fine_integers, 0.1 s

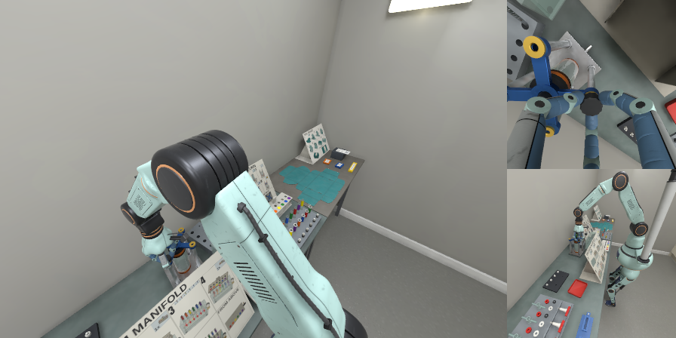R 490 97 210, 0 0 -100, -24 97 0, 23, tips 0 -20 146, 16 10 146, -17 10 146. Base. Camera 29 143 804, 57 -63 -53, -74 -67 0
49021,9674,21010,-3846,31160,13,2293,0,-1964,14619,1634,979,14589,-1704,991,14581,0,0,0

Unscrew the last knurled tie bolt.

49100,9762,21105,-10886,29452,20,845,0,307,13401,-940,-677,12778,1022,-481,12784,-4,3,1
